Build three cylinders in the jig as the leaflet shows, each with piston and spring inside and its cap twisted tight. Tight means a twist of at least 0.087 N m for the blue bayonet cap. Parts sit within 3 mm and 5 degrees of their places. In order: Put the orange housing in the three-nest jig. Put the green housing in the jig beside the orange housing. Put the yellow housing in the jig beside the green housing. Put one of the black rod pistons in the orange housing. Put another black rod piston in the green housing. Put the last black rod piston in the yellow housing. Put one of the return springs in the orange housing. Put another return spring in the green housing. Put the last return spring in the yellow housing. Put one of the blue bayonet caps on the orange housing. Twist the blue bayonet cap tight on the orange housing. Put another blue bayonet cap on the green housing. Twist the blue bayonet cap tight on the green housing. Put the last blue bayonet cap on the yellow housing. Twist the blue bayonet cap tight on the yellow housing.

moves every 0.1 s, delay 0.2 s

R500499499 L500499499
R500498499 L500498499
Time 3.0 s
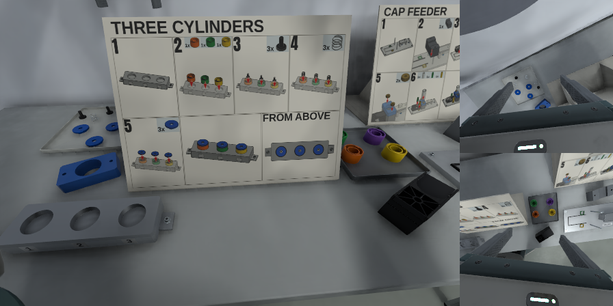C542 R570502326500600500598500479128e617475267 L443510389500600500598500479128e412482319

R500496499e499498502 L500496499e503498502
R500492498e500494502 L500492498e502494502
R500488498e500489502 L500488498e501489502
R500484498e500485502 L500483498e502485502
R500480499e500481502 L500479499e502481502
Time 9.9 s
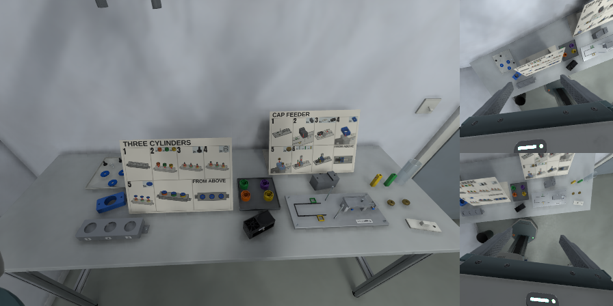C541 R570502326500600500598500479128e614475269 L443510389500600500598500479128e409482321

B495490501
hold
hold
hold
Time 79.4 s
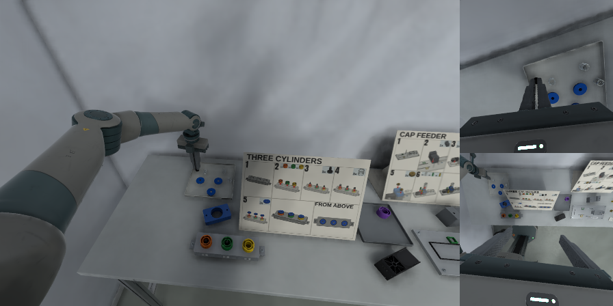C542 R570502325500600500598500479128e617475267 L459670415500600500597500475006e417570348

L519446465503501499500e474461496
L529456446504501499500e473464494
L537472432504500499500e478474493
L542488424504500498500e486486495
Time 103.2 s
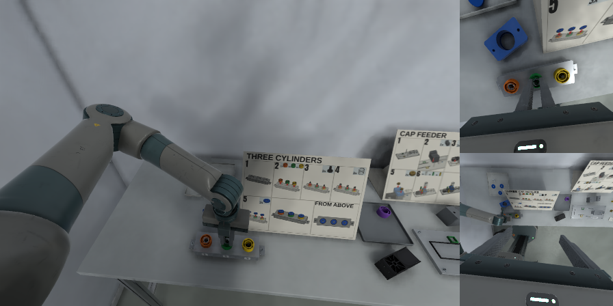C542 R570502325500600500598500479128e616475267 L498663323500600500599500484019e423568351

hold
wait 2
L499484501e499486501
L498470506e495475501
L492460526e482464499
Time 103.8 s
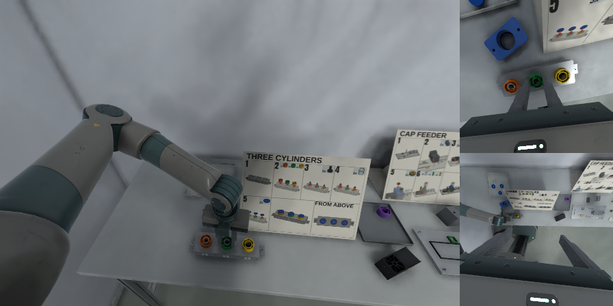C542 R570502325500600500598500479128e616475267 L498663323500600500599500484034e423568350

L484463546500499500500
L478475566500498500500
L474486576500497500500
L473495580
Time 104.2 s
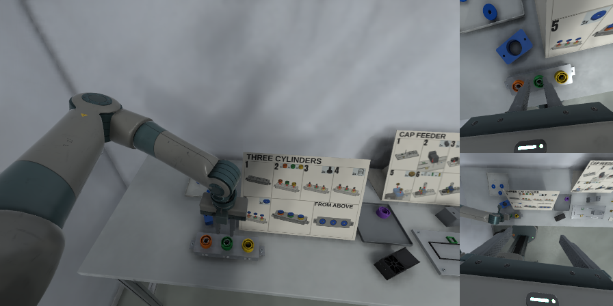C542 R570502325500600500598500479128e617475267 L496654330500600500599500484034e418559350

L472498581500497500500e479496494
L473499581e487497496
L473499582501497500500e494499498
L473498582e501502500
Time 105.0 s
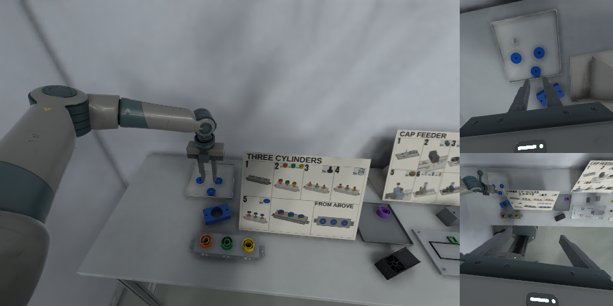C542 R570502325500600500598500479128e617475267 L478650383500600499599499490034e406554347

L483531550
L491536531
L496533517
L500521507
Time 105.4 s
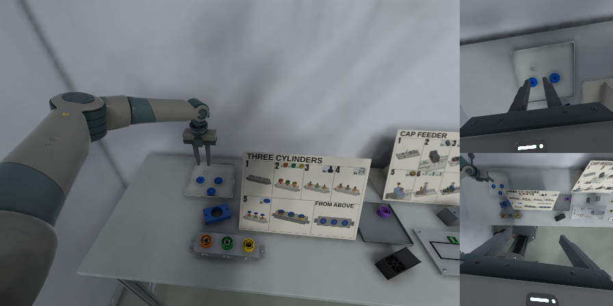C542 R570501325500600500598500479128e617475267 L470655406500600498600499492034e414560349

L501511501
hold
L500500499
hold
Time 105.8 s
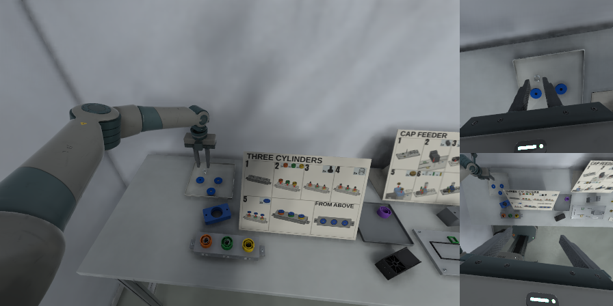C542 R570501325500600500598500479128e617475266 L469664411500600499600500492034e418567349

hold
L501506498e506503500
L502513498e509507500
L501517498
L501516498
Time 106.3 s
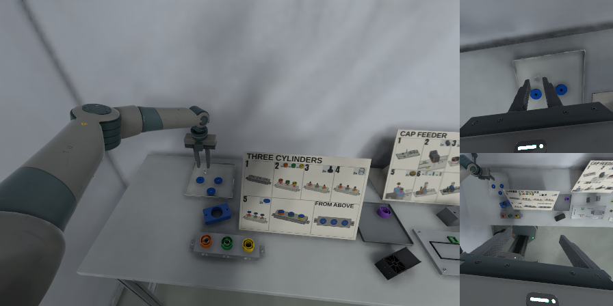C542 R570502325500600500598500479128e617475267 L469665411500600500600500492034e419567349

L500512498
L500507498501500500491
L500503499
hold
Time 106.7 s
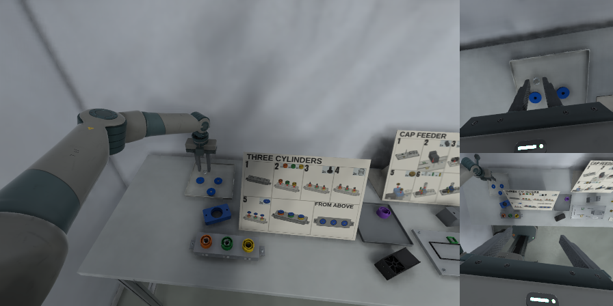C542 R570502325500600500598500479128e617475267 L469670411500600499600500492034e420570349

L500500499
L500500499500500500487
hold
hold
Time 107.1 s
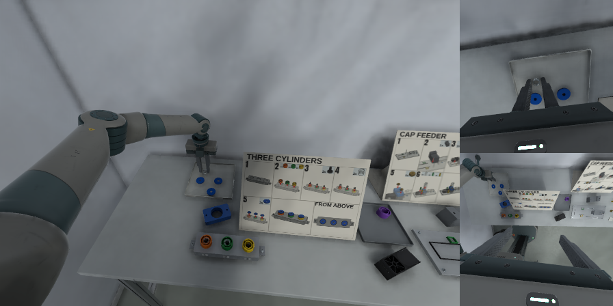C542 R570502325500600500598500479128e617475267 L469672411500600500600500492025e420571349

hold
L500499498500500500493
L500499498500500500504
hold
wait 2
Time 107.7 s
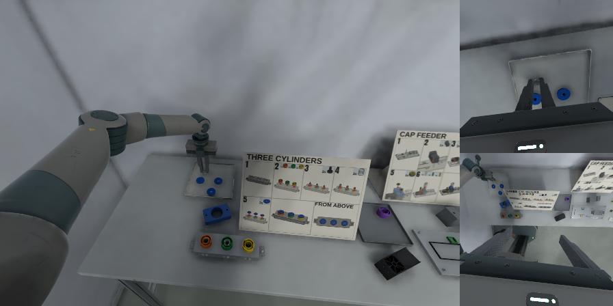C542 R570502325500600500598500479128e617475267 L469672411500600500600500492017e420571349

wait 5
L500484498
L501468495
L506450484e485468500
L513444468500501500500
L521453449499502500500
L527468434499502500500
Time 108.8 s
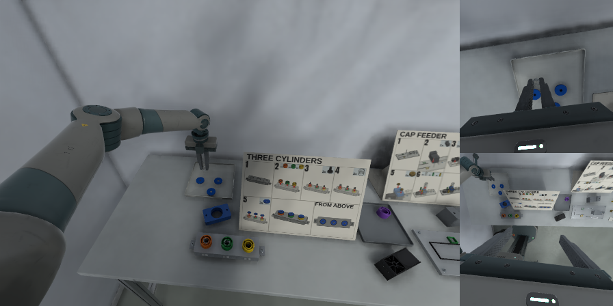C542 R570502325500600500598500479128e617475266 L470661408500600501600500492017e415562349

L531482425499502500500e488484497
L531489421499502500500e494488498
L531491419498502500500e500491500
L531492419498502500500e506493502
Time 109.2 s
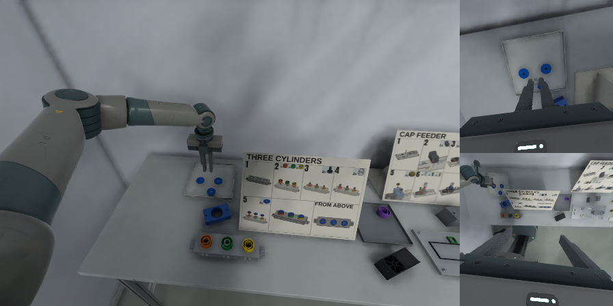C542 R570502325500600500598500479128e617475267 L478651391500600501600500490017e410556348

L533494419498502499500e513496504
L536496420499503500500
L540499422
L543501424499502500500
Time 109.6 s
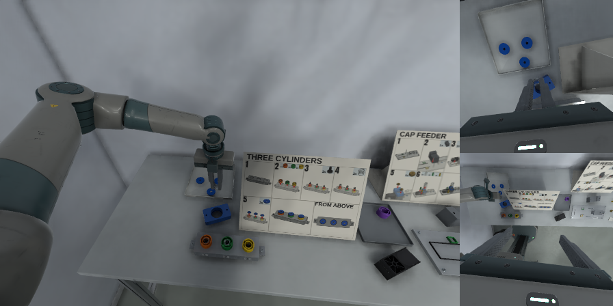C542 R570502325500600500598500479128e617475267 L490648362500600501599500488017e412552348

L545504426499502500500
L545507429499502499500e556513509
L540513436e557517506
L534520447e552520503
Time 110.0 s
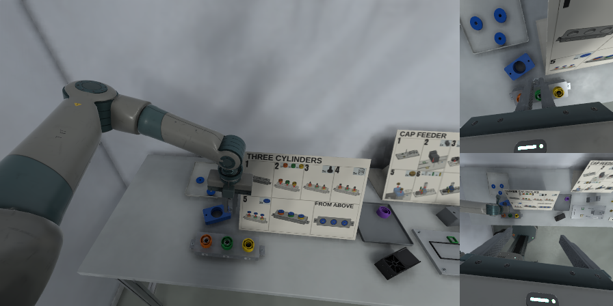C542 R570502325500600500598500479128e617475267 L504649337500600501599501485017e428555352

L522525466499501500500e534523501
L512525485
L504517497
L500509500
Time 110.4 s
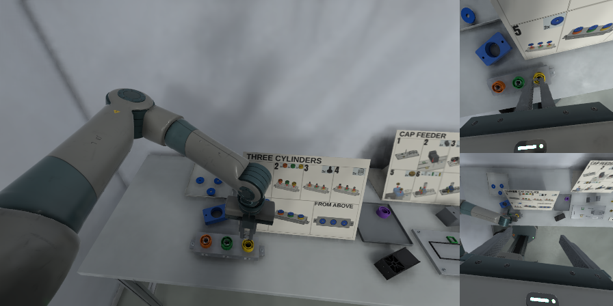C542 R570502325500600500598500479128e616475267 L514655322500600500599500484017e441560353

hold
L499500499
hold
hold
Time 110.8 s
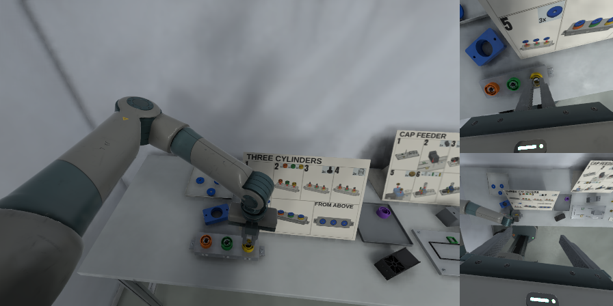C542 R570502325500600500598500479128e617475267 L516659321500600500599500483017e443564353

L499500499
L499502498
L499504498
L499505498
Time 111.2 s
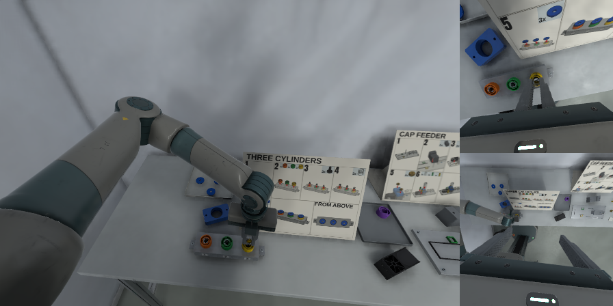C542 R570502325500600500598500479128e617475267 L516659321500600500599500483017e442564353

L499506498
L499506499
L500507499
L500506499
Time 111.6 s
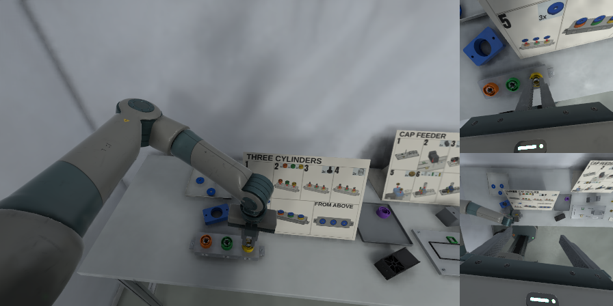C542 R570502325500600500598500479128e617475267 L516661321500600500599500483017e443565353

L500505499
hold
L499501499500500499517
hold
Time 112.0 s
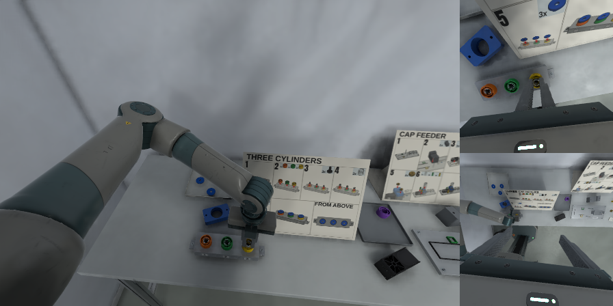C542 R570502325500600500598500479128e617475267 L516664321500600500599500483017e443567352

hold
hold
hold
hold
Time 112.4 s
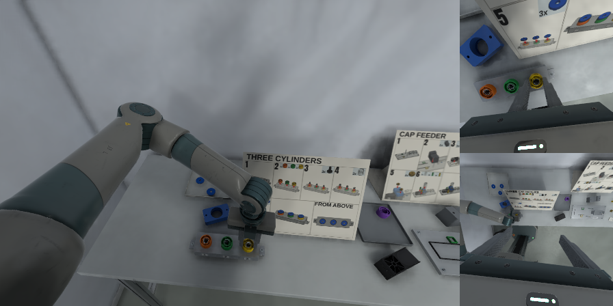C542 R570502325500600500598500479128e617475267 L516664321501600500599499483034e442568352

L498485500
L496471504
L485459518501499500500
L472457533500498501518e461463500
L460464548500497500500e445467497
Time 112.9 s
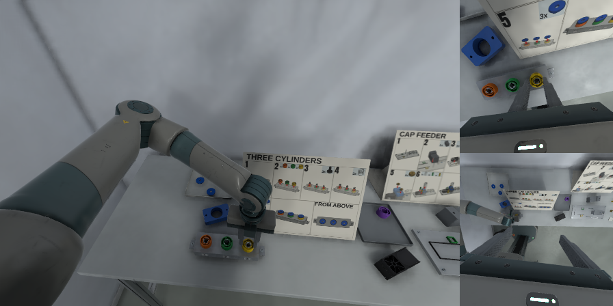C542 R570502325500600500598500479128e617475267 L515659322501600500599499483034e439562353

L453474557500497500500e440472492
L451485562500497500500e440485489
L452492565500497500500e449491488
L457499568500497500500
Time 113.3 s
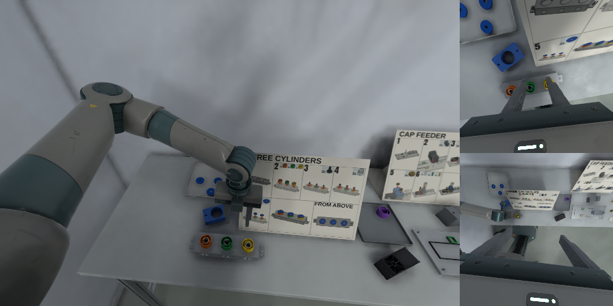C542 R570502325500600500598500479128e617475267 L503647338500600500599500486052e420552351

L461504571501497501500
L464512571501497501500
L467519569
L472529556501498500500e497517499
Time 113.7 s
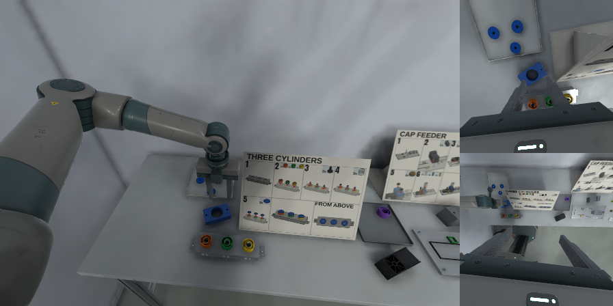C542 R570502325500600500598500479128e617475267 L490647358501600499599499489052e410552348

L480538541
L489538525
L496532514
L500520506
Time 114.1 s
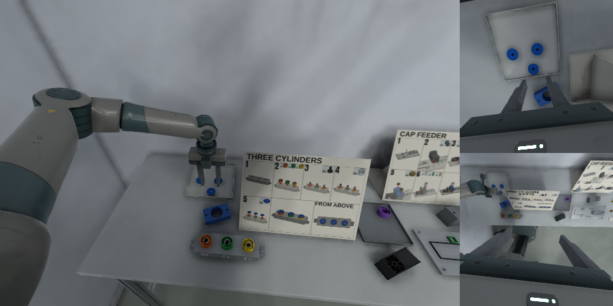C542 R570502325500600500598500479128e617475267 L480655378500600499600499492052e407556347

hold
hold
hold
hold
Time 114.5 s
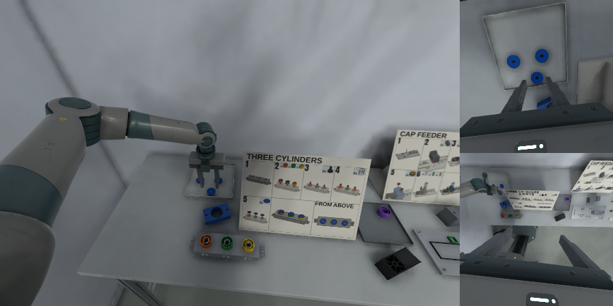C542 R570502325500600500598500479128e617475267 L479664382500600500600500492052e409562347

L501508499
L502516499
L501521499
L501520499
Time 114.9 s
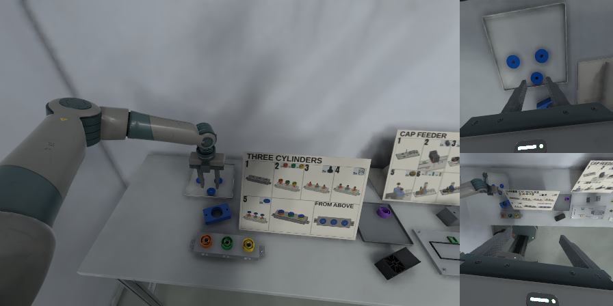C542 R570502325500600500598500479128e617475267 L479665382500600500600500492052e409563347

L500514499
L500509499500500500494
hold
L500501499
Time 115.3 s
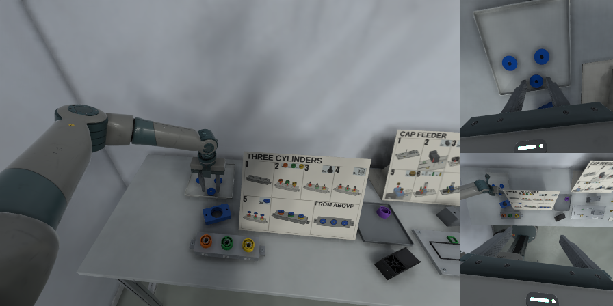C542 R570502325500600500598500479128e617475267 L479671382500600500600500492052e410566347

hold
L500500499500500500480
L500499499
hold
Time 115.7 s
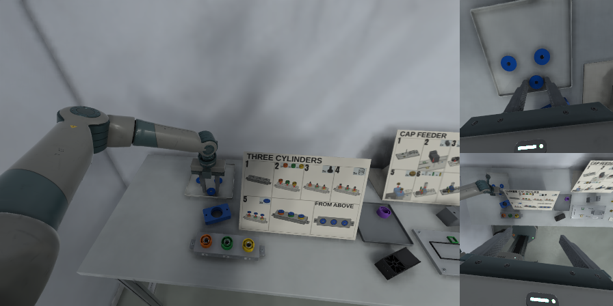C542 R570502325500600500598500479128e617475267 L479672382500600500600500492046e411567347

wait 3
L500484499
L500468497e497481501
L500448487e489469499
L500440472500499500500e484462497
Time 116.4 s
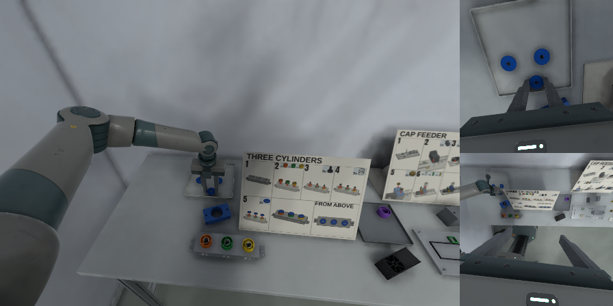C542 R570502325500600500598500479128e617475267 L479672382500600500600500492037e411567347

L500448451
L499464433
L499480420
L500489415e488496495
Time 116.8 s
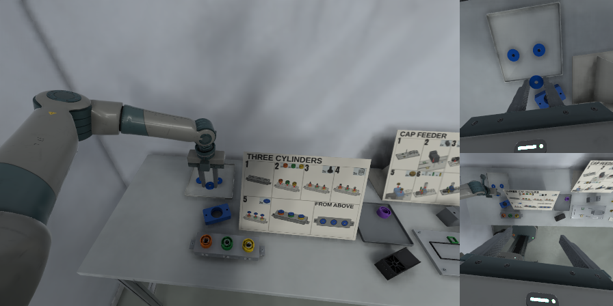C542 R570502325500600500598500479128e617475267 L480654375501600501600500493037e405555346

L500495413499499500500e496499498
L500501415
L500510424
L500520437
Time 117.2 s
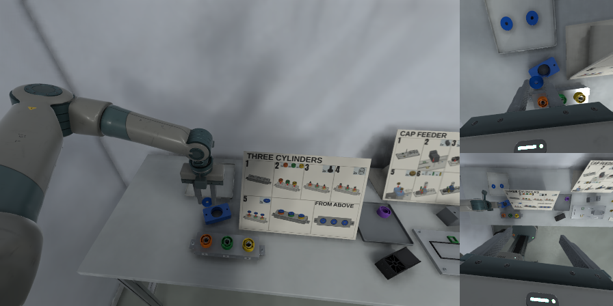C542 R570501325500600500598500479128e617475267 L480649345500600501600500493037e400553344

L501526460
L501526482
L500519496
L500510499
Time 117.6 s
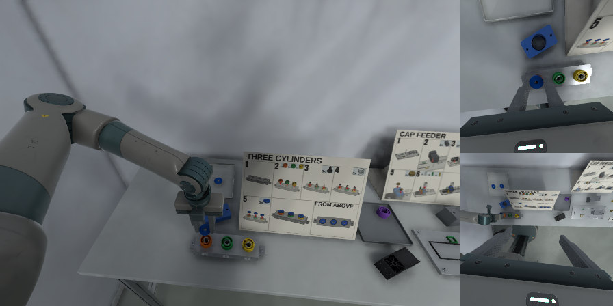C542 R570502326500600500598500479128e617475267 L480654327500600501600500494037e402559345

hold
hold
hold
L500499499
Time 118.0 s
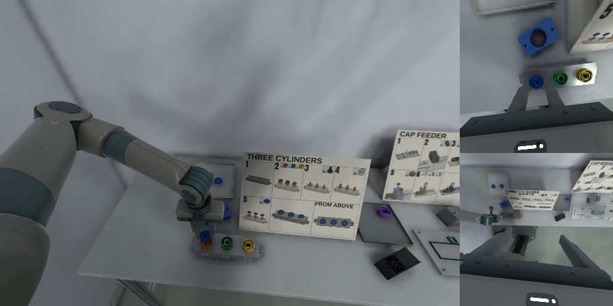C542 R570502325500600500598500479128e617475267 L480659326500600500600500494037e403563345

hold
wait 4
L500500498
L500501496
L500502494
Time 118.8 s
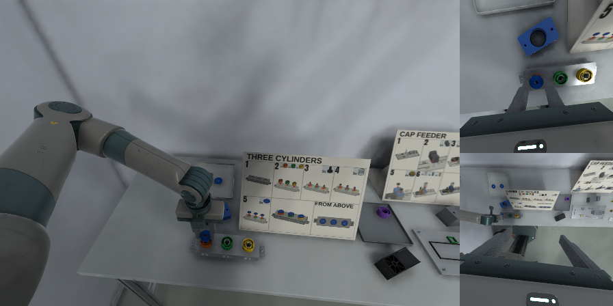C542 R570502325500600500598500479128e617475267 L480659326500600500600500494037e403563345

L500503494
L500505496
L500506498
L500506499e503501501
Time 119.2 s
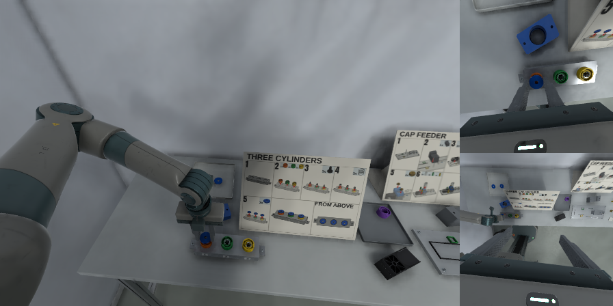C542 R570502325500600500598500479128e617475267 L480660324500600500600500494037e403564345

L499506499
L500506499
L500506499
hold
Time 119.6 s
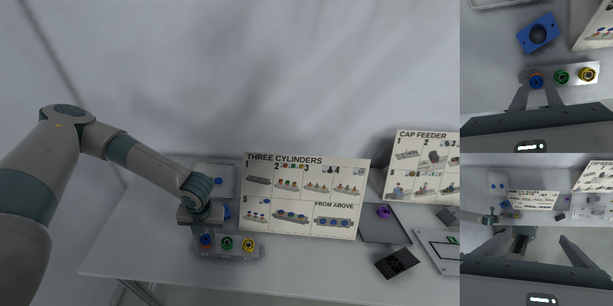C542 R570502325500600500598500479128e617475267 L480663324500600500600500494037e404565345

L500499499
hold
hold
hold
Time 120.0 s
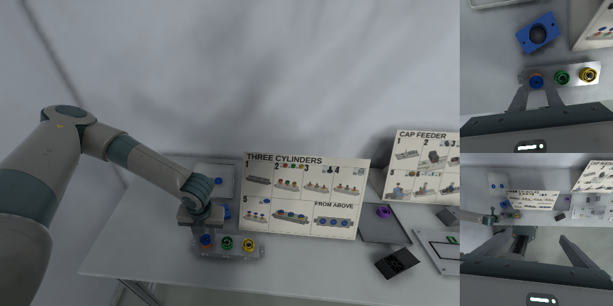C542 R570502326500600500598500479128e617475267 L480663324500600500600500494037e404565345

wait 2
L500501498500503500500
L500503498500507500500
L500504499500516500500
L499505499500526500500
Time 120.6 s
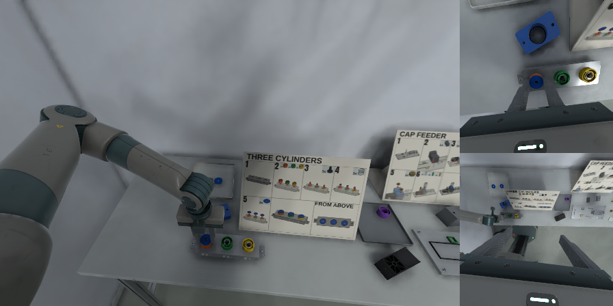C542 R570502325500600500598500479128e617475267 L480663324500600500600500492037e404565345

L498504500500535500500
L496504501500539500500e505489502
L495504503500541501500e506487503
L494504505500542501500e505486503
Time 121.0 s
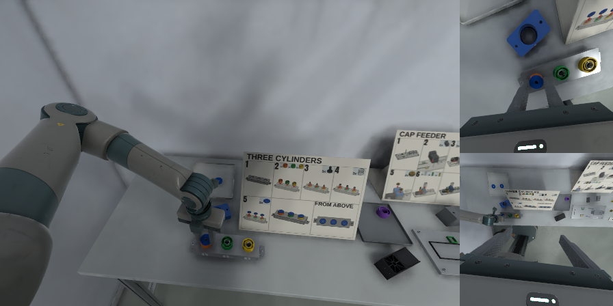C541 R570502326500600500598500479128e617475268 L480664325501600500593499463037e405563346

L495504505501541501500e506488503
L496504506501538501500e509487504
L497504506502533501500
L498504506502528501500
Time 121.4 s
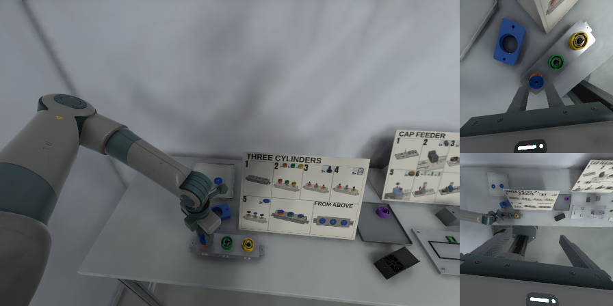C541 R570502326500600500598500479128e616475268 L479663325501600499570498429037e405559347

L498504506502523501500
L498504506502519501500e504502501
L498504506503516501500e500507500
L498504506503514501500e498511499
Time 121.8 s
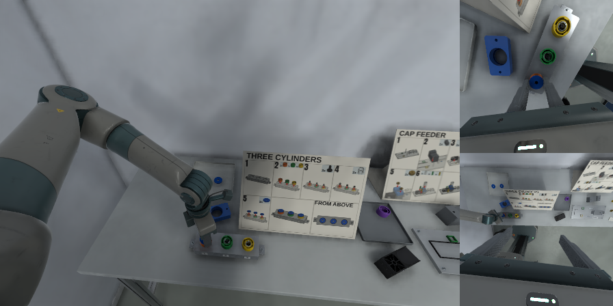C541 R570501326500600500598500479128e616475268 L480663325501600498539498408037e408554348

hold
hold
hold
hold
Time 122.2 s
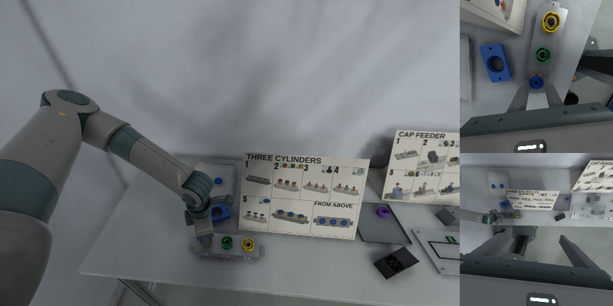C541 R570502326500600500598500479128e617476268 L480664326500600498527498404037e407557348

L499501502
L500498499503501500514
L500498498
hold
